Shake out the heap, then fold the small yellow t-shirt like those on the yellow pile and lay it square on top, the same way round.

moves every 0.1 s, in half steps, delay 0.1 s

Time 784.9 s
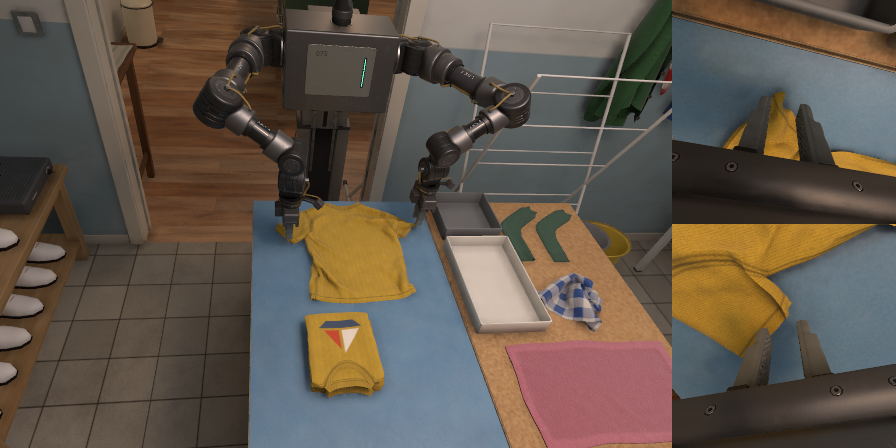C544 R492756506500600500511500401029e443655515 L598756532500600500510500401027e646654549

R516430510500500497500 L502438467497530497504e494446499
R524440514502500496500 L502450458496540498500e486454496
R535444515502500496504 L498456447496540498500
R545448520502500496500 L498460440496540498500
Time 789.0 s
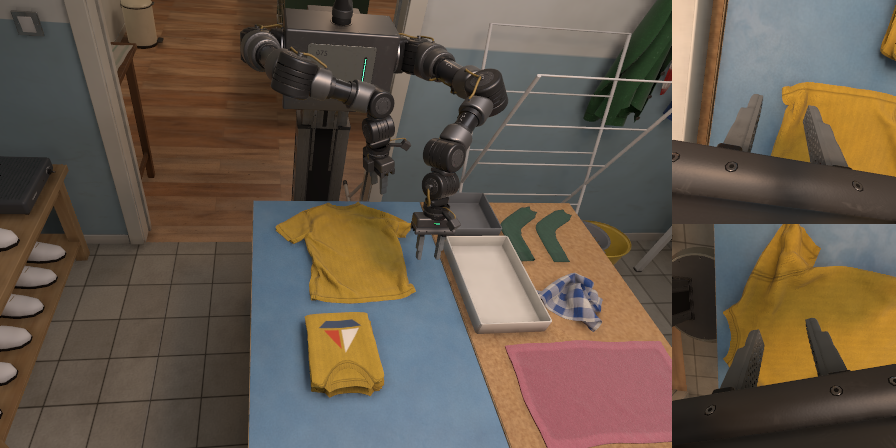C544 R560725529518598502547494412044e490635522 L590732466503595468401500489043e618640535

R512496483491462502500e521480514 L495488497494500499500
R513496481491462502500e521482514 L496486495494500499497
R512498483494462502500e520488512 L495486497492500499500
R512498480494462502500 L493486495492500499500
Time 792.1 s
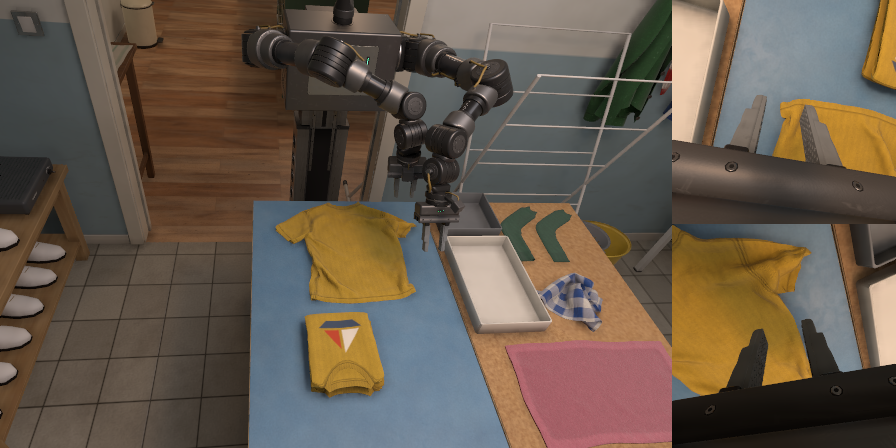C544 R579723522512599500599488494036e512628532 L592723465506588453401499486036e622635541

R504498502 L449500482500510500500 B500500523
L451500481500508500500 B500500522
L451500481500508500500 B500500521
R497500500 L450500479500508500500 B500500519
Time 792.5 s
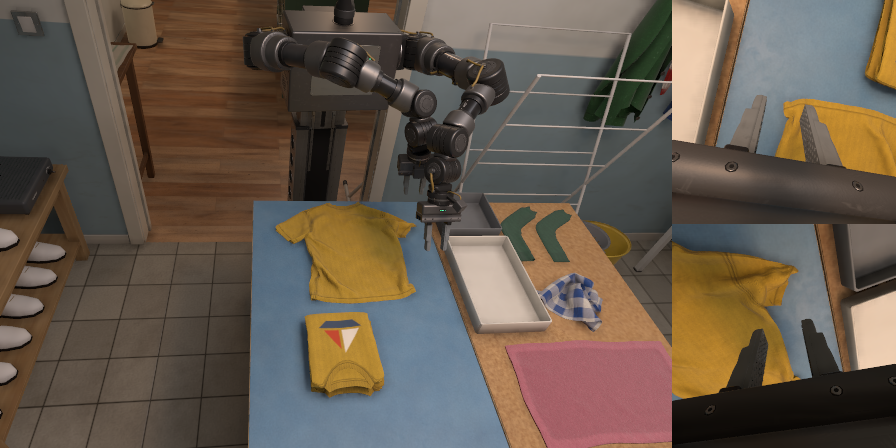C544 R587723526512599500599488501036e520628533 L594723466507588454401500485036e621637544

R495500497 L452498479499508498500 B500500516
R491500495499502498500 L456498481499508498500e461498488 B500500513
R489500493 L460500483500506500500 B500500509
R487500493502504499500 L466500487500506500500 B500500505
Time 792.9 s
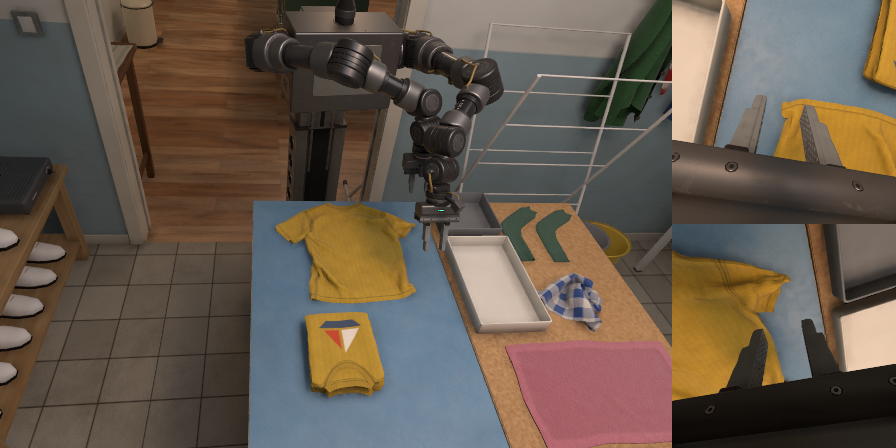C544 R591723529512599500599488505036e524628532 L592723465506588454401500487036e616637546

R485500491 L473500489
R485500491500504500500 L478498492500504500500
R489498493 L485500494
R495498497500502500500 L489500496
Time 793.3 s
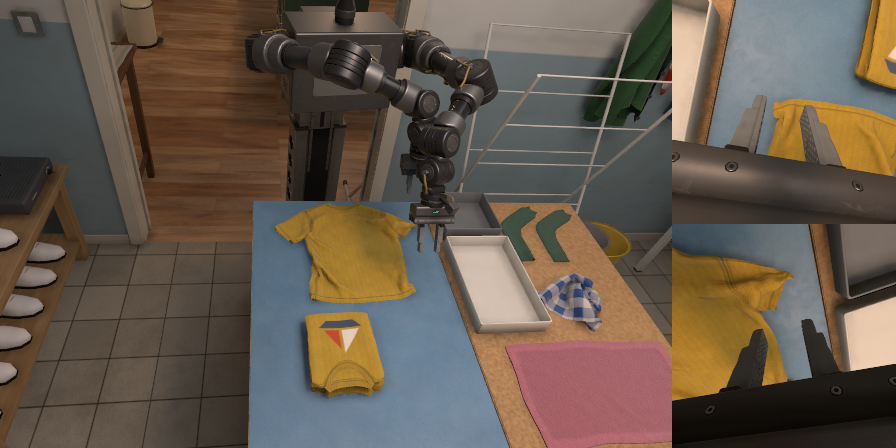C544 R588723527513599500599487503036e522628530 L588723463505588454401500489036e613638545

hold
hold
L501500502
hold
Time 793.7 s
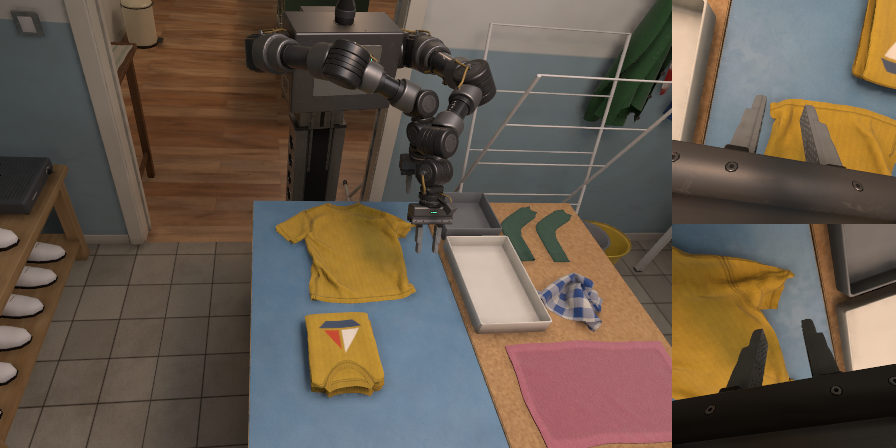C544 R588723527513599501599487503036e522628530 L587723463505588454401500489036e612638544

hold
hold
R500502500 L500502500
R500512500e500514500 L500514500e500514500
R500528500e500528500 L500528500e500528500
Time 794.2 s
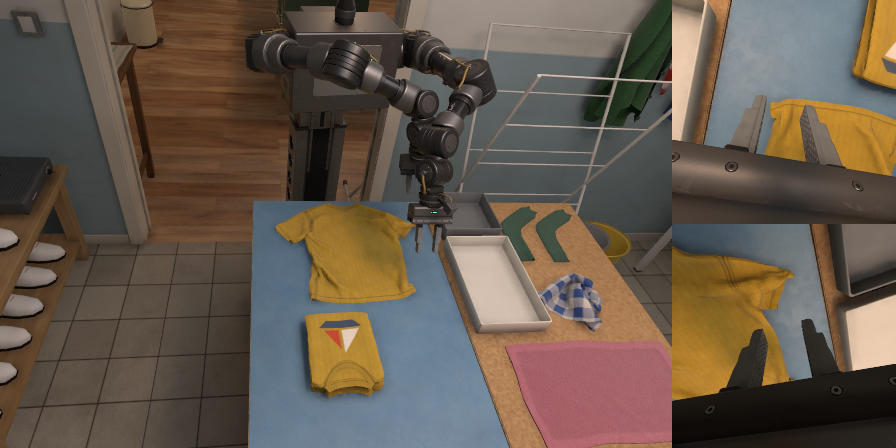C544 R588723527513599501599487502036e522628530 L587723463505588454401500489036e612638545

R500544500e500544500 L500546500e500544500
R500554500e502552499 L500554500e500552500
R500560500e502556499 L500560500e499556498
R500554500e502552499 L500552500e500552500
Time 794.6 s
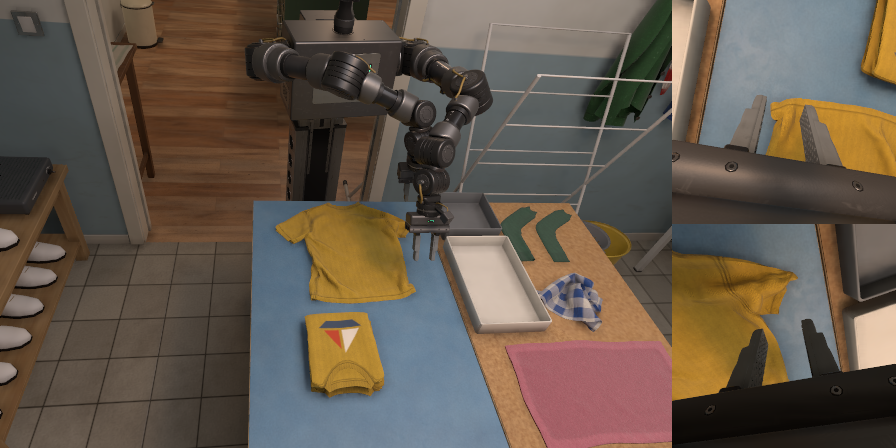C544 R588732527512599501599488502036e522635530 L587733463505588454401500489036e612646544

R500546500e500546500 L500546500e500548500
R498542501e500544500 L498542501e500544500
R498544501e500544500 L498544501e500544500
R498544501e500544500 L500542500e500542500
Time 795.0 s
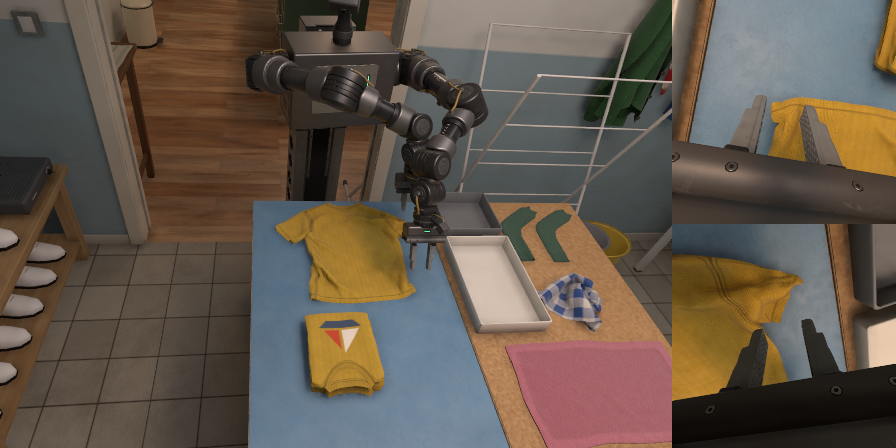C544 R588742527512599501599488503036e522645529 L587742463505588454401500489036e612656544

R500544500e500544500 L500544500e500544500
R500542500e500544500 L500542500e500544500
R500542500e500544500 L500544500e500544500
R500540500e498542501 L500540500e500542500
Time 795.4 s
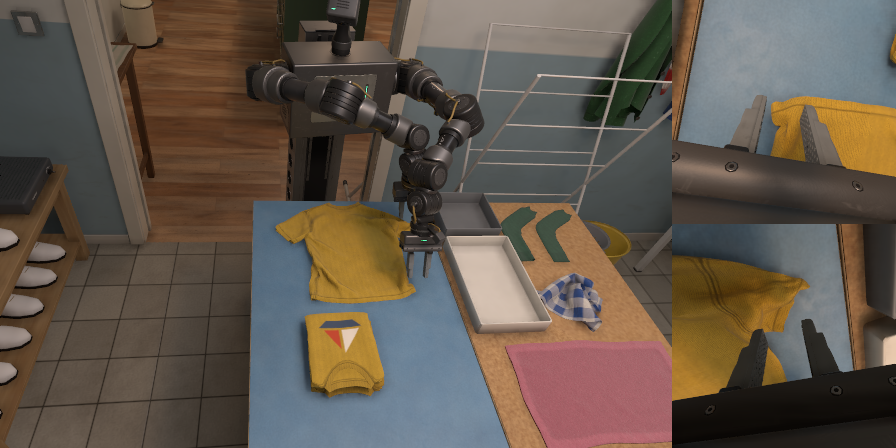C544 R588752527512599501599488502036e522656529 L587752463505588454401500489036e612666544

R500532500e497536503 L500530500e501536502
L498516501
hold
hold
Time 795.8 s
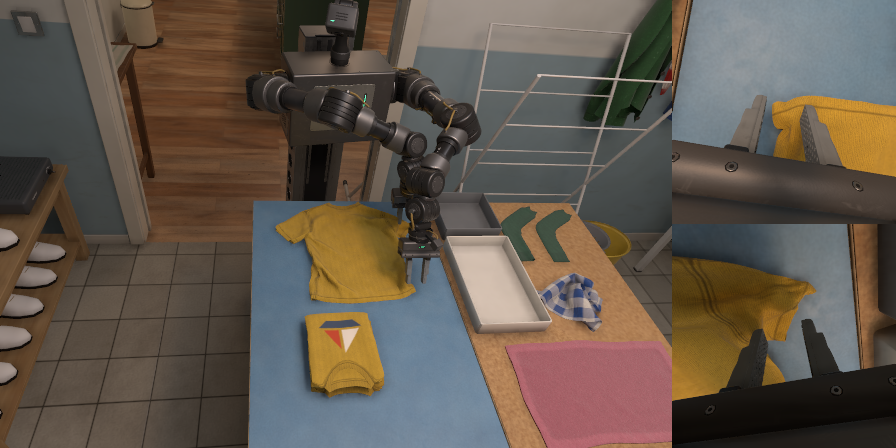C544 R588756527512599501599488503036e522661530 L587756463505588454401500489036e612671545

hold
L500502500
R500502500
R503502503
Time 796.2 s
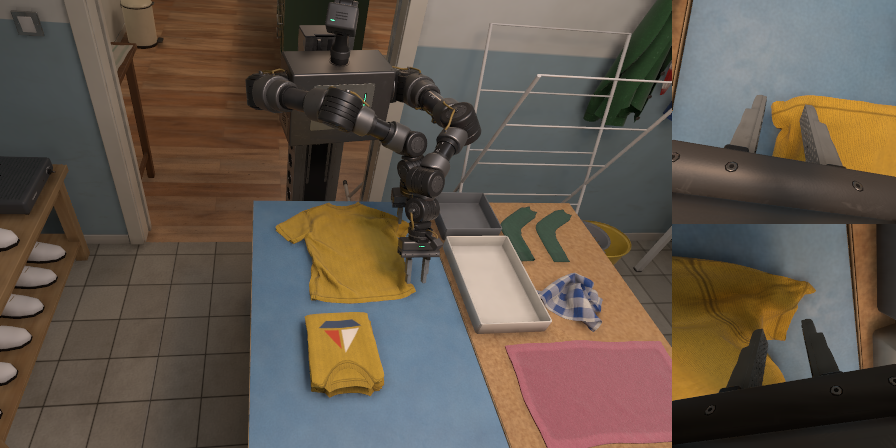C544 R588756527513599501599487502036e522660530 L587756463505588454401500489036e612671545

R513502510500498497500
R525502518499496496500 L500502500
R536506528501492494500 L500508500
R538508528499490493500 L500512500
